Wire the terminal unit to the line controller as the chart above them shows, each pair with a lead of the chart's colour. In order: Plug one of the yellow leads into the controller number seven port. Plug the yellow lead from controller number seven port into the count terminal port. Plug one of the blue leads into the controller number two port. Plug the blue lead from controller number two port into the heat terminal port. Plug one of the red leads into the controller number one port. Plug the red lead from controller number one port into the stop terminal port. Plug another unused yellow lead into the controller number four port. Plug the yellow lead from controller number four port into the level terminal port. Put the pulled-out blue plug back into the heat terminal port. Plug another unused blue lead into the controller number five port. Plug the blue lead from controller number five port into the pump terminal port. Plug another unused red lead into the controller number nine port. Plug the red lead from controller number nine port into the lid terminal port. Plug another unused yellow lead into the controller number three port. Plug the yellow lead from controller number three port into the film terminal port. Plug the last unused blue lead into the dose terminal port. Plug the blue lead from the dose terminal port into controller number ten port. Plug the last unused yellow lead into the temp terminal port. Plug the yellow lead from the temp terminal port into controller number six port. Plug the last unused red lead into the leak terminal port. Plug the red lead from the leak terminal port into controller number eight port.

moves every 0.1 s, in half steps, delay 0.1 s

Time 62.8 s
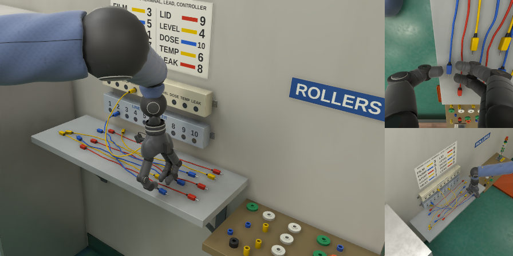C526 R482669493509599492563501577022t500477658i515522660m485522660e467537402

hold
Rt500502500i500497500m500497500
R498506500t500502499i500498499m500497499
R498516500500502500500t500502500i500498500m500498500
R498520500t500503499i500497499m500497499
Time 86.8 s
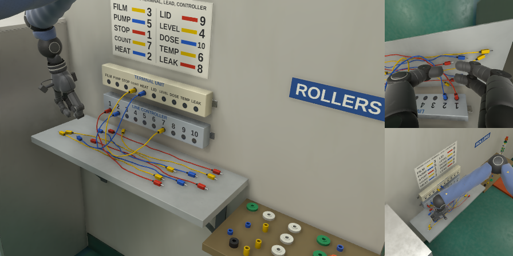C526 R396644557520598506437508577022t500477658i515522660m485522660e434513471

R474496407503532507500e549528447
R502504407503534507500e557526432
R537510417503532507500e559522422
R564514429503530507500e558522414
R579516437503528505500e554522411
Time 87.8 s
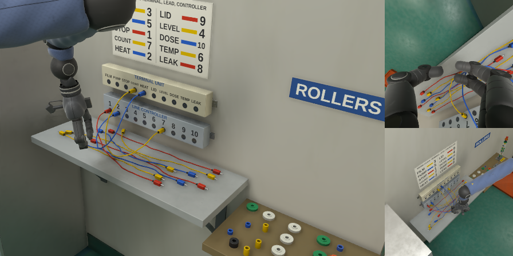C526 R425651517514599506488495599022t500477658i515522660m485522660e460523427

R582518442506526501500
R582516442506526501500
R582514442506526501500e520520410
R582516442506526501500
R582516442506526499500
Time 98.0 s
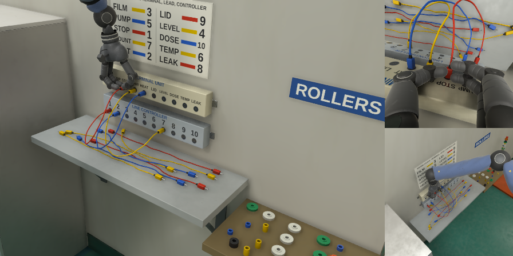C526 R440622579518598502412515546005t500486659i515512660m485514660e426500474

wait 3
Rm500488494
R498498502t500507494i500495496m500494496
Rt500497498i500504499m500502499
Rt500492500i500509500m500507500
R498498502t500491500i500510501m500508500
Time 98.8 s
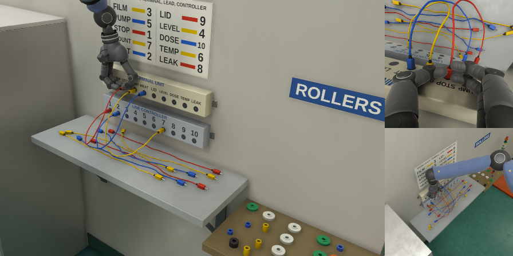C526 R440623580518598502412515546007t500484658i515514659m485515659e426500474

Rm500508501
R494496499i500502500m500507501
R492490497t500499500
R486476486500496500500t500501500
R478464474502492500500t500501500m500500501
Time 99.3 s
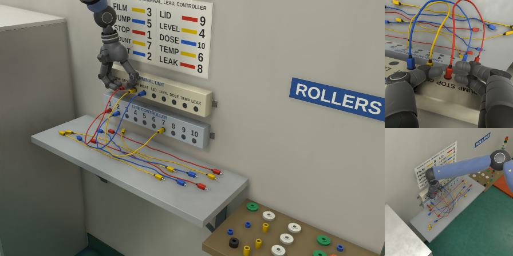C526 R439622579518598502412515545024t500476658i515522660m485524660e426499472

R467472475506482503500m500498500
R460492482508472503500
R457516493507468505500m500498500
R456528499507466505500e524514477
R455536503509466505500m500499500e521516483
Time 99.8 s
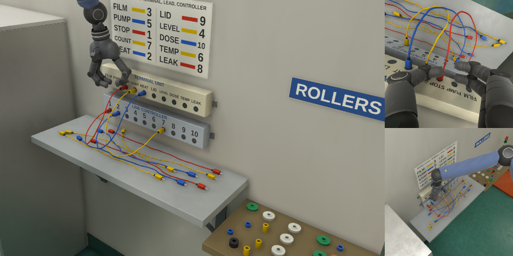C526 R430620575514598511404511526022t500477658i515522660m485522660e432496463

R455536501509466505500
R456538499507466507500
R455538501507466509500
R453540503507466509500t500501500
R455540503507466509500t500501500
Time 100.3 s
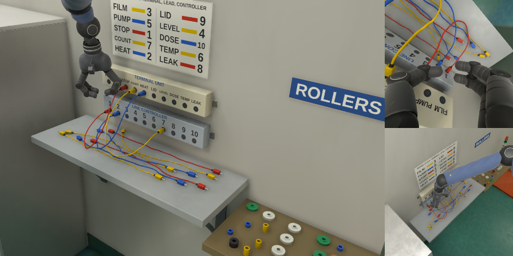C526 R418630575503598521400504495022t500477658i515522660m485522660e437501460

R455538503507466509500
R457536501507466509500
R455536501505466509500e507532507
R455538501502468510500e504532511
R455536503502468510500e502534514
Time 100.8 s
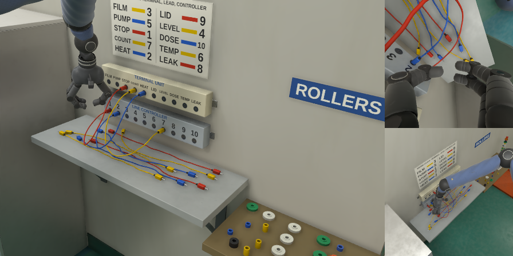C526 R407642576488596523407497463022t500477658i515522660m485522660e440509460

R457538503504466511500e502536514
R455538501502466510500e499538518
R457538501502466510500e494538523
R455538503500466510500
R455538503501466508500
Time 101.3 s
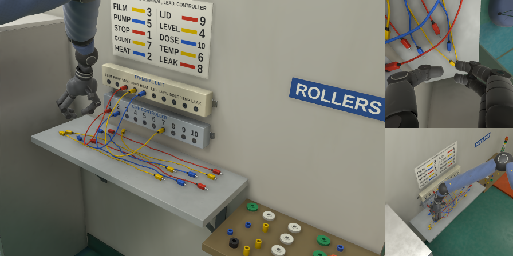C526 R395653577472594519424490436022t500477658i515522660m485522660e438517466

R455542503501468508500
R462550500498470510500
R476552500499478508500
R488550500499488504500
R494530499500496500500
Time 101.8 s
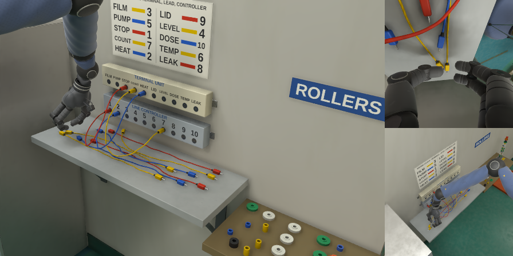C526 R386666577461592509444484419022t500477658i515522660m485522660e434527474

R496508499
hold
hold
hold
hold
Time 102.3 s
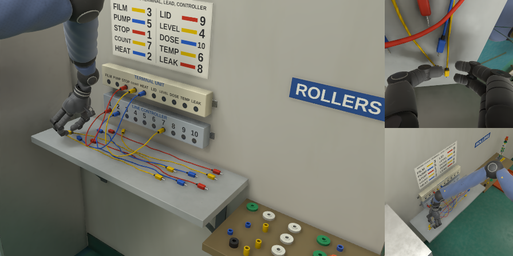C526 R385668577461592509444484418022t500477658i515522660m485522660e434527475

R498498498
R498498498
hold
R498498500
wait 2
R496508497t500501500i500499500m500499500
R495518493t500504498i500497498m500496498e506530499
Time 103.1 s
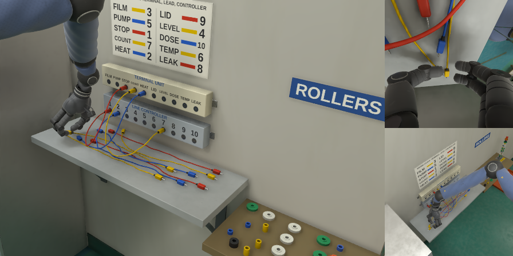C526 R386669577461592509444484418021t500478658i515521660m485521660e434528475

R490526488t500501499i500499499m500498499e516544490
R486526484t500504499i500496499m500496499
R475516476t500500501i500500501m500500501
R467502475t500503499i500498499m500498499
R467496477500502500500t500498502i500501502m500501501
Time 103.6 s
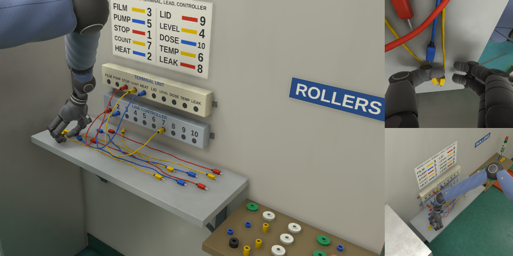C526 R380674571461592509444485419014t500481657i515518659m485518659e437533472

R474490488500504500500i500502502
R485484504500514500500
R491480517502528498500m500501500
R495480521505534497500m500501500
R495480519505536497500t500500499
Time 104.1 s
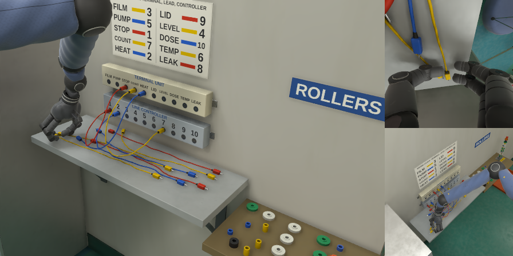C526 R378671573465592518430487429018t500479659i515520661m485519660e440534468

R494484515503530496500e505504495
R496488512503522496500e500502500
R495492507502512498500
hold
hold
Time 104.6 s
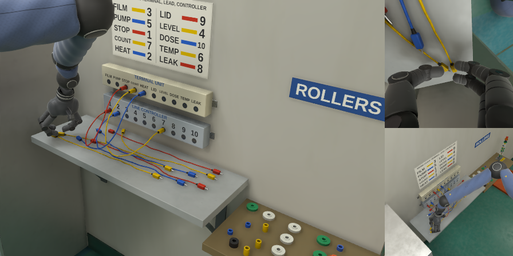C526 R377668576470592525419490442018t500479658i515520661m485519660e441534467

hold
R501498494500492498500
R502500490503484496500
R504500484505476495500
R505502481507470493500
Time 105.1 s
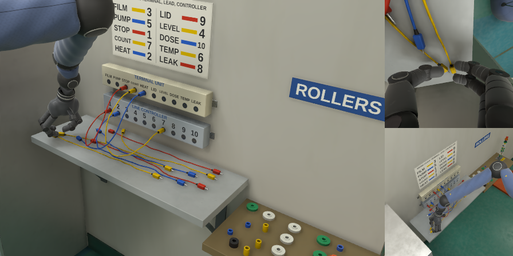C526 R378669574470592523425492434018t500479658i515520661m485519660e441533466

R505510483505472493500
R502520484503478494500
R495524481502488498500
R485520477e502510498
R483504479e503498496
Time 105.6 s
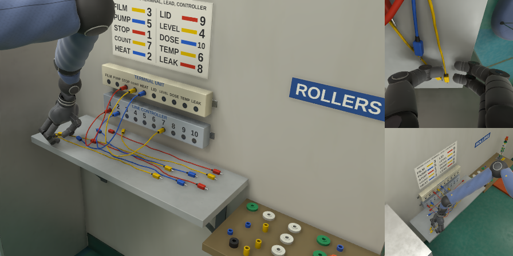C526 R378674569469592522437497422018t500479658i515518659m485519660e442533466

R484488485e503498496
R475478504498502500500e495498507
R469474519496504501500e485494520
R470478526498504502500
R477482521498504502500
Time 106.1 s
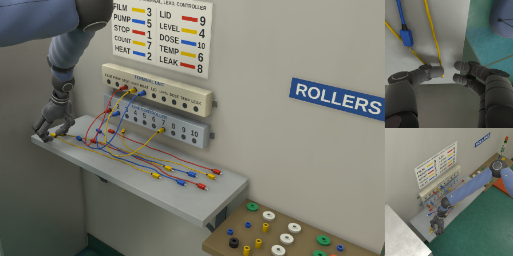C526 R372669571469593521435495424018t500479658i515520661m485519660e440530468

R484490510
hold
R498498498
hold
R500498500i500499499
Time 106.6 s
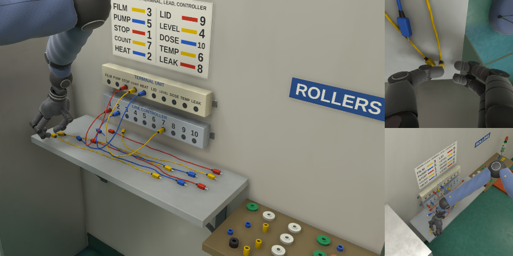C526 R371668572469593521435495424018t500479658i515520661m485519660e439530469

R504500499495500493500t500503499i500497499m500498499
R513504496490502486500t500502500i500498500m500498500
R521506497487502480500t500503499i500497499m500497499
R527510496484502475500t500501500i500499500m500499500
R521522495487502480500t500502499i500498499m500498499
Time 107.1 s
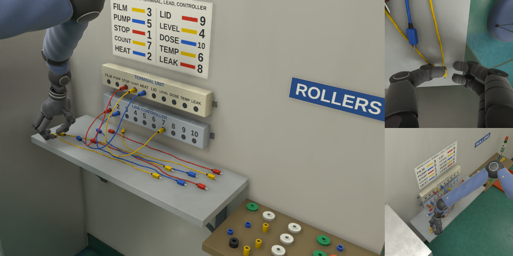C526 R376670571481597512433497426013t500481658i515517660m485517659e432525477

R507532493492502489500t500500501i500501501m500500501
R491524478e485508518
R477506468t500499501e500498500
R472490471500502500500i500502501
R476482484504506503500t500499501
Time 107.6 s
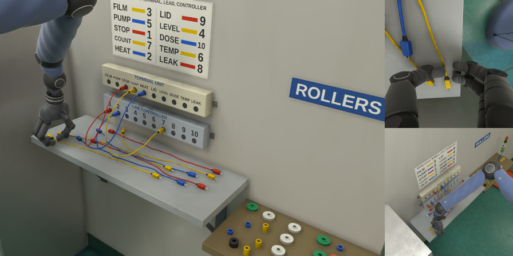C526 R374674565486599509432497427013t500481658i515517660m485517660e430525479

R485478506509514509500
R487480518512522516500
R490482523511526518500
R488484522514526516500
R489486519512520514500
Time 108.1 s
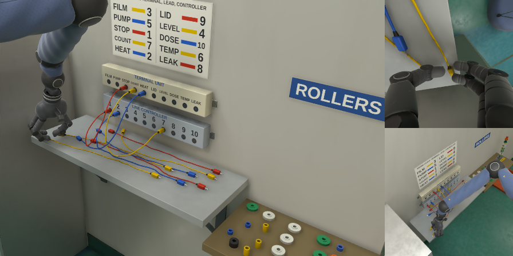C526 R371670570477595522419495441014t500481659i515518660m485517660e438531470

R490488515510514512500
R495492509505508505500
hold
hold
hold
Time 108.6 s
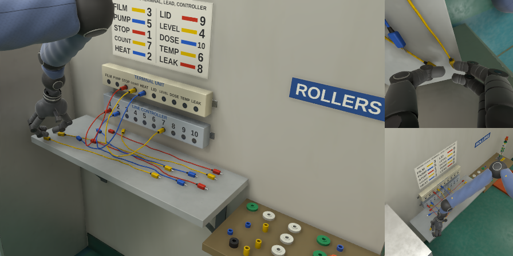C526 R370668572475593528416493446014t500481659i515518660m485517660e441534467

R496498497500494502500t500495500i500504500m500505500
R496498497500486502500
R496498497500476500500e493492509
R494498497498470500500t500499500
R494498497498468502500
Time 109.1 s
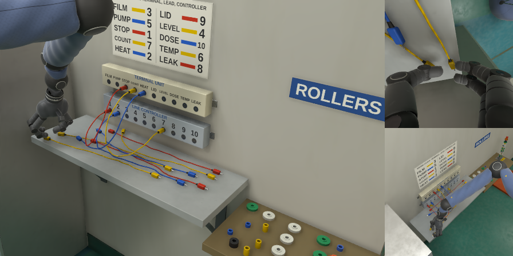C526 R369668571470593523426492434023t500476659i515521660m485522660e440532468

R494498497498468502500
R495498495500468502500
R495498495500470502500
R497498495498476500500
R494498497498482500500
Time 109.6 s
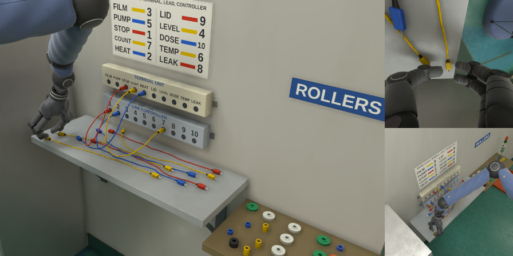C526 R368668570463592511448490415023t500476659i515522660m485522660e436529472

R496498499498490500500
R498498500500496500500
hold
hold
hold
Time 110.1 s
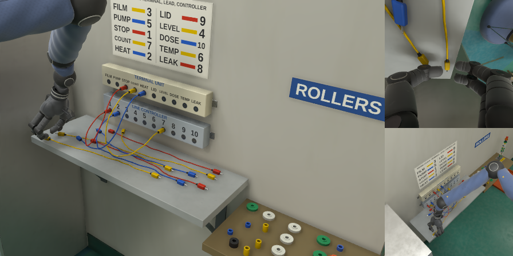C526 R368668570462592510451490413023t500476659i515522660m485522660e436529473

R498506502t500501500m500499500e495506507
R497516504500502500500t500503499i500498499m500498499e492510511
R495520503t500503500i500498500m500497500e497518508
R496520501500502500500t500503499i500497499m500498499
R498516502t500506497i500495498m500495498
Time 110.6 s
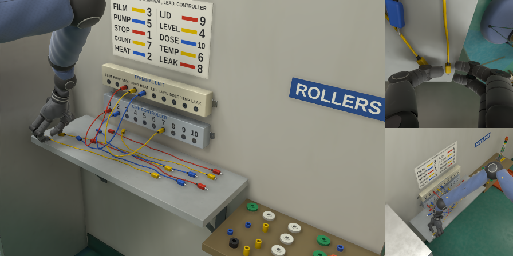C526 R368672570462592511450490414017t500480658i515520660m485520660e435531474

R498516500t500499501i500500501m500499500
R496516499i500501501m500501501
Rt500495504m500502501
Rt500495504
hold
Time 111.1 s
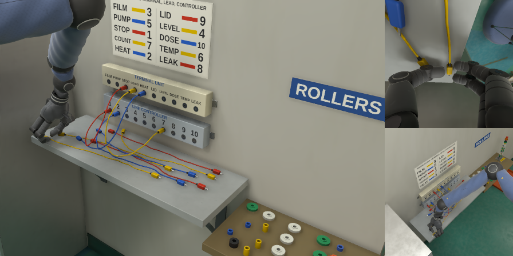C526 R368673571464592513450492414016t500481657i515519660m485519660e435531474

Rt500495504
Rt500504502i500495500m500495500
R499514496t500505501
R499514496t500505501i500495500m500495500
R497512495t500503501i500495500m500495500
Rt500502502i500495500m500495500
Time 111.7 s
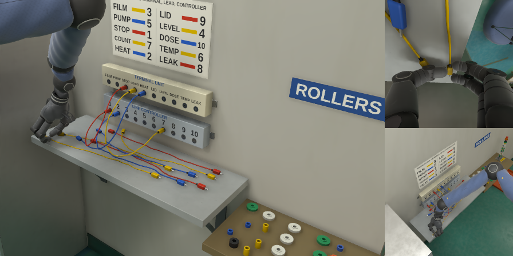C526 R369673571464592513450492414005t500487657i515514660m485514660e435531474

Rt500502502i500495500m500495500
Rt500497501i500500499m500495500
R494508499496500501500t500499500i500498498m500499499
Rt500503497i500494496m500497497
Rt500510495i500489495m500492495
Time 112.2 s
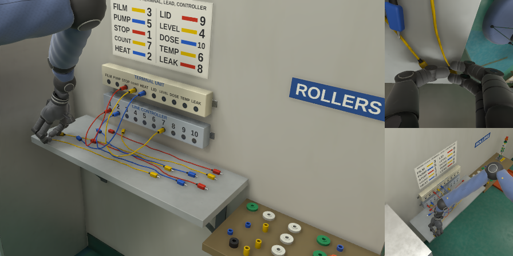C526 R369673570464592512449491414000t500490656i515511660m485508659e435532474

Rt500510496i500489495m500492496
hold
Rt500506498i500493497m500494498
Ri500492496m500493497
Rt500506497
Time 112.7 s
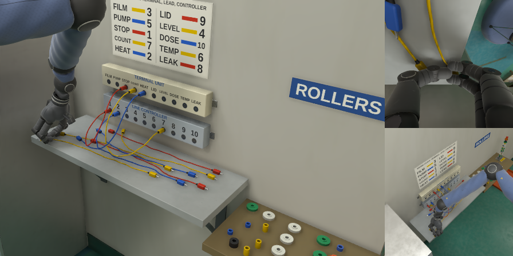C526 R368674570463592511450490414000t500495654i515506658m485505658e435532475

Rt500507497i500492496
hold
hold
hold
hold
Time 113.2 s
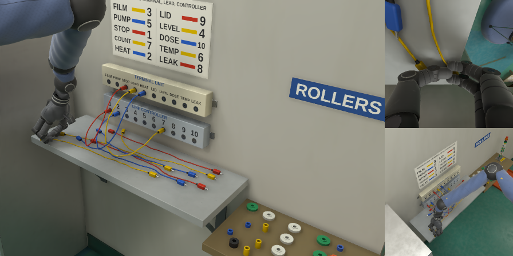C526 R368674570463592511450490414000t500495654i515506658m485505658e435532475

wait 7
R498498500
hold
Ri500492496m500493497
hold
R498498500
Rt500507496i500492496m500492496
hold
Rt500508496
R498498500
hold
Ri500491496
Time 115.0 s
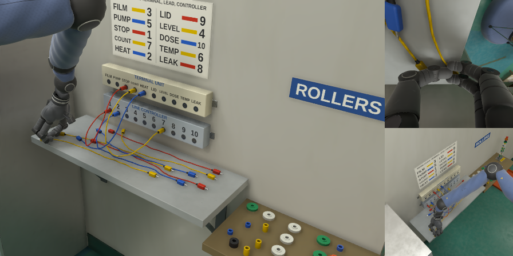C526 R369673570463592511450490414000t500496655i515505659m485505658e435532474

hold
Ri500492495
Rt500502498i500497497m500497498
Rt500491502i500508500m500508500
Rt500483505i500512501m500516502
Rt500483504i500513501m500516502
Rt500487502i500511501m500512502
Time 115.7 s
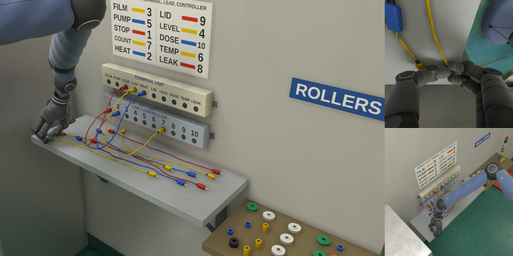C526 R369673570463592511450490414007t500484658i515513659m485514659e435532474

Rt500495500m500508501
Rm500506501
Rm500505501
Rm500503501
hold
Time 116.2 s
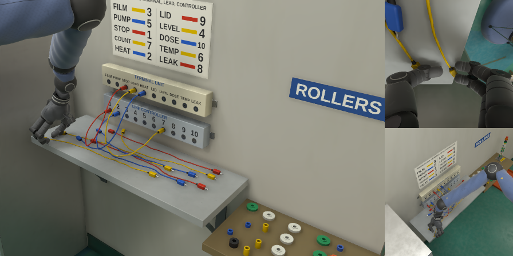C526 R369673570463592511450490414024t500476659i515522660m485525660e435532474

R496496499m500501501
R496492501m500500501
R496484501m500499500
R498476500m500497500
R499476496
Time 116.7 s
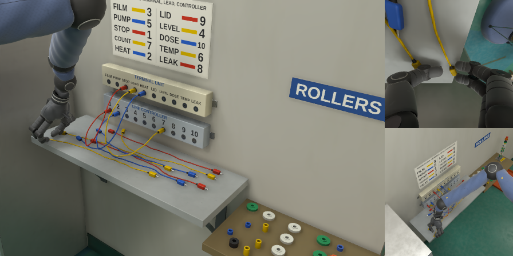C526 R368671570463592511450490414024t500476659i515522660m485525661e435530474

R499482496
R498490498
hold
hold
R496498499500492500500t500501499i500499500m500498499
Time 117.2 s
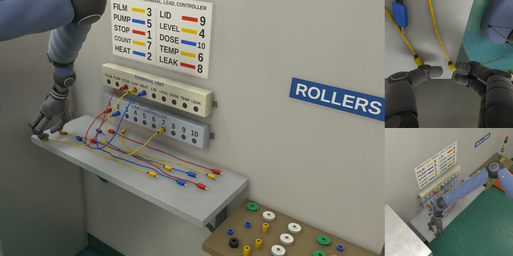C526 R369668570463592511450490414023t500476659i515522660m485522661e435528473

R494500499500484500500t500504498i500496499m500496498
R490502498500476500500t500501499i500499500m500498499
R490502500500472500500t500505498i500496498m500496498
R490502500500468500500t500501500i500499500m500499500
R488502498500468500500t500503499i500496499m500497499
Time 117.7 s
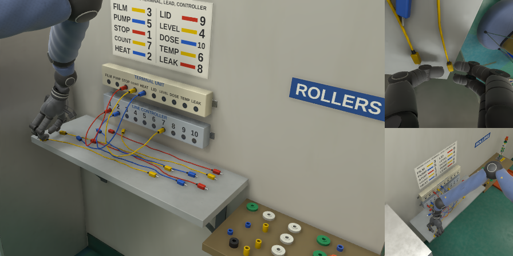C526 R367669570461592503467490406016t500480657i515519659m485519659e430526479

R490506498500474498500t500498501i500501501m500501501
R492510499500482498500e481508521
R496512499500490500500e492524513
R498512500m500501501e504530503
Rt500500501e504522501
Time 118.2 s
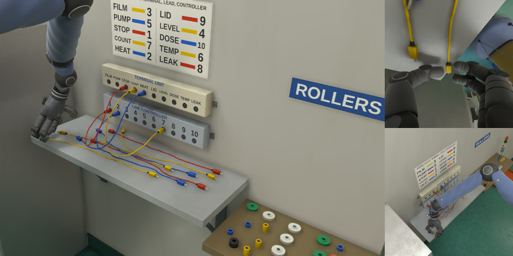C526 R366672569461592497485490402017t500479658i515519660m485519659e427528482

hold
R496496499
hold
hold
hold
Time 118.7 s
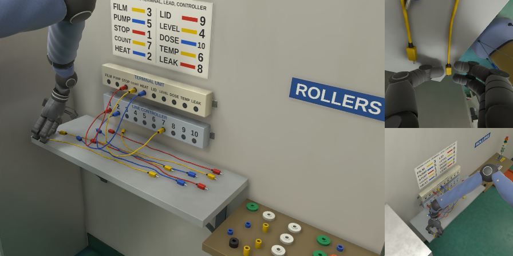C526 R366672569461592497485490402018t500479659i515519660m485519660e427529482

R498500500
R498502500
R498506500
R498506500
R498506500
R498498500
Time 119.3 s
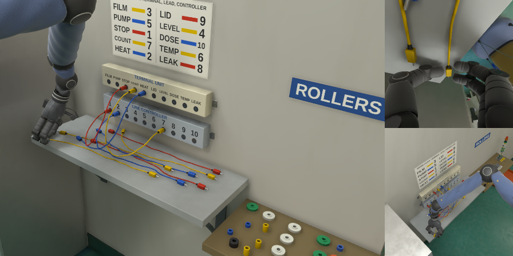C526 R366674569461592497485490402018t500479659i515519659m485519660e427530483

hold
Ri500501501
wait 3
Rt500501500i500500501m500499500
R496498499t500505500i500496501m500495500
Rt500505500
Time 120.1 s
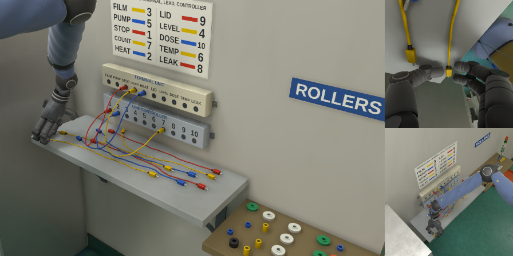C526 R366674569461592497484490402015t500480659i515519660m485518660e427530483

R496498501t500504500i500495500m500495500
R498498502t500504500i500495500m500495500
Ri500495500m500495500
Rt500499500i500495500m500500499
Ri500495500m500500499
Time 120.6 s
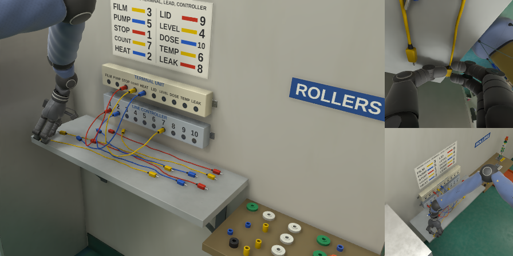C526 R366673569461592497484490402006t500484659i515511660m485513661e427530483

Ri500495500
Ri500495500
Rt500502499i500499499
Rt500507496i500496497m500495497
Rt500512493i500492495m500491495
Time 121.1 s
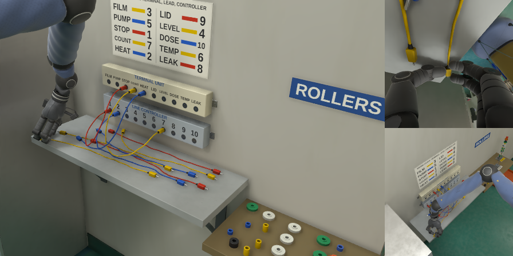C526 R366673569461592497484490402005t500484659i515509660m485513660e427530483

Rt500512493i500491495m500490495
Rt500510495i500492496m500492496
hold
R496496499
hold
hold
